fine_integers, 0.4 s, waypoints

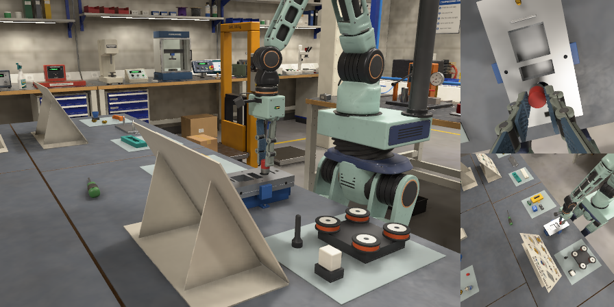R 364 -41 122, 0 0 -100, 0 -100 0, 24. Base. Camera 1080 872 442, -53 -81 -26, -84 55 0
36384,-4109,12180,-31388,67,-7,2430,0,0,0

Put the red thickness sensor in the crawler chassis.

36221,-4869,12286,-31418,-3,-11,29,11,9,2
